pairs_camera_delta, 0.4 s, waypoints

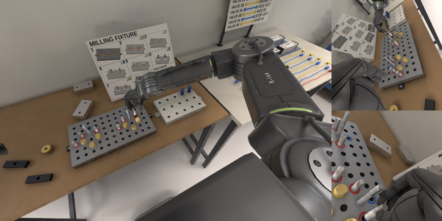R -143 -10 632, -4 59 80, -89 -39 24, 3, tips 13 31 104, 20 48 105, 5 46 105, -9 35 47, -18 35 43. L -470 140 359, -1 61 79, -62 62 -48, 81, tips 13 10 103, 18 -89 104, 3 -90 105, -11 -90 102, -24 -88 86. Base. Camera 580, 0 -61 -79

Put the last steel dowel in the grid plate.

R: position x=+0 y=+5 z=+6 rotation rx=+0.0 ry=-0.4 rz=-0.1 grip=-3 thumb thumb_x=+1 thumb_y=+12 thumb_z=-4 index index_x=-1 index_y=-6 index_z=-2 middle middle_x=+0 middle_y=-6 middle_z=-3 ring ring_x=+0 ring_y=+0 ring_z=+0 little little_x=+1 little_y=-2 little_z=+1 | L: position x=+1 y=+0 z=+0 rotation rx=+0.2 ry=+0.0 rz=-0.4 | base forward=+0 left=-1 turn_left=+0.0
